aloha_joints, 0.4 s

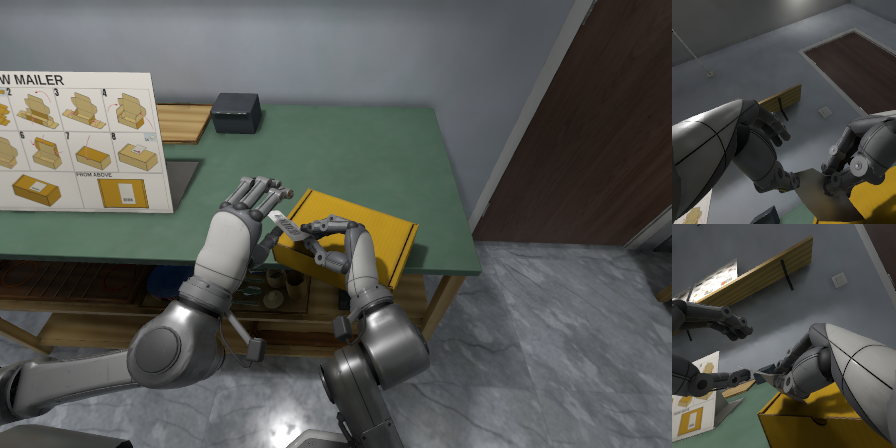R joints -13 -6 -47 124 -25 -24 65, 466 98 132, 46 85 -27, 82 -29 49, 0, tips 17 43 134, 24 54 135, 6 54 135, -12 53 132. L joints 9 53 -58 141 -71 -57 94, 451 137 197, 89 -26 -38, -36 10 -93, 52, tips 12 -12 134, 25 -80 135, 6 -80 135, -12 -81 131. Torso joints 625. Base. Camera 129 11 561, 64 8 -76, 12 -99 0
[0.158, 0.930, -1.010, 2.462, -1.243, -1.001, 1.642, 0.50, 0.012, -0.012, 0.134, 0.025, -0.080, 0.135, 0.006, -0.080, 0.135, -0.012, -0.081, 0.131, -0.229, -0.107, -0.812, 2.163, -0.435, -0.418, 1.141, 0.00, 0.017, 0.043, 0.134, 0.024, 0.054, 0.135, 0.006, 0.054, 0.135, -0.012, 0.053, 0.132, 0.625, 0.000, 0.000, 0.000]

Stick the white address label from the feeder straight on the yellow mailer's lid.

[0.151, 0.948, -1.002, 2.491, -1.231, -1.006, 1.627, 0.40, 0.014, -0.023, 0.134, 0.025, -0.080, 0.135, 0.006, -0.080, 0.135, -0.012, -0.081, 0.131, -0.126, -0.002, -0.782, 2.165, -0.428, -0.392, 1.221, 0.00, 0.020, 0.068, 0.123, 0.021, 0.039, 0.129, 0.006, 0.049, 0.132, -0.011, 0.049, 0.130, 0.626, 0.000, 0.000, 0.000]
